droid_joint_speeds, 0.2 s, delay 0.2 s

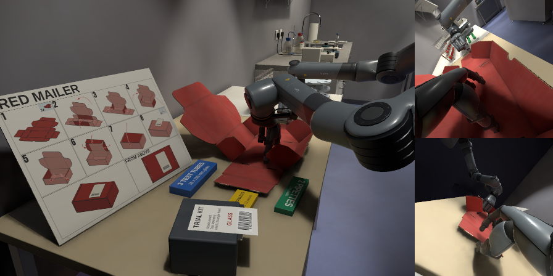R joints 31 46 -14 56 117 -94 -94, 551 -300 25, 1 53 -85, 2 85 53, 13, tips 17 27 123, 26 69 125, 6 44 75, -13 40 67. L joints 46 33 -52 92 76 -63 -35, 547 -12 17, 0 1 -100, -5 100 1, 62, tips 16 7 124, 28 -100 124, 6 -44 75, -13 -40 67. Torso joints 688. Base. Camera 354 868 404, 39 -85 -36, -91 -41 -1

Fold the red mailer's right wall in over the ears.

[-0.02, -0.02, -0.01, 0.12, -0.01, 0.08, 0.09, 0.81, -0.001, -0.005, -0.001, 0.000, 0.000, 0.000, 0.000, 0.000, 0.000, 0.000, 0.000, 0.000, 0.00, 0.01, 0.01, -0.02, 0.02, 0.00, -0.03, 0.34, 0.000, 0.000, 0.000, -0.003, 0.005, 0.003, 0.000, 0.000, 0.000, 0.000, 0.000, 0.000, 0.000, 0.000, 0.000, 0.00]
